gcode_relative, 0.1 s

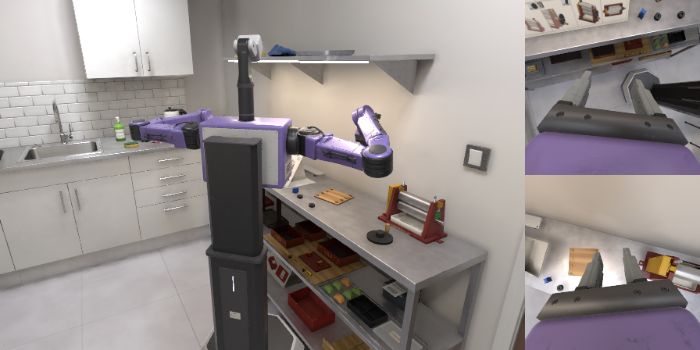R 349 -480 284, 54 -20 -82, -35 -94 0, 37. L 422 233 234, 21 -54 -82, -93 -36 0, 72. Base. Camera -1187 -439 691, 90 28 -33, 29 -96 -2

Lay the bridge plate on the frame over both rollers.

M100 (base) 0.0 0.0 2.5
